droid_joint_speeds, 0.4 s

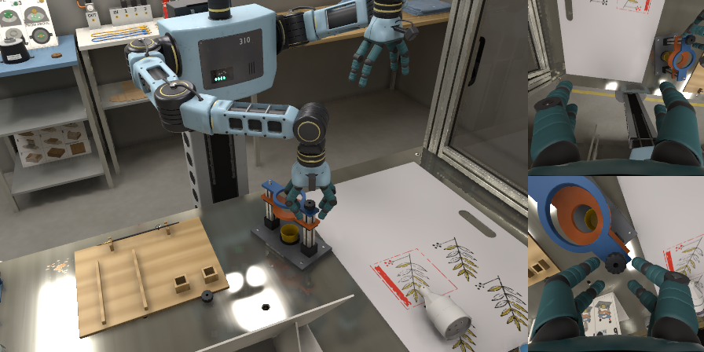R joints 85 8 -85 54 -96 90 167, 582 -45 170, 0 1 -100, 52 85 1, 41, tips 19 -29 131, 19 28 131, -19 25 130, -19 -25 130. L joints 110 42 -79 86 -76 115 -42, 481 216 406, 0 0 -100, 0 -100 0, 112, tips 19 66 131, 19 -66 131, -19 -66 131, -19 66 131. Torso joints 721. Base. Camera 1202 -488 794, -73 38 -57, 49 87 -4

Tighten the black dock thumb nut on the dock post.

[0.04, -0.15, -0.03, -0.18, 0.06, 0.01, -2.07, 0.63, 0.000, 0.000, 0.000, 0.000, 0.000, 0.000, 0.000, 0.003, 0.001, 0.000, -0.004, 0.002, 0.00, 0.00, 0.00, 0.00, 0.00, 0.00, 0.00, 0.00, 0.000, 0.000, 0.000, 0.000, 0.000, 0.000, 0.000, 0.000, 0.000, 0.000, 0.000, 0.000, 0.000, 0.000, 0.000, 0.000]
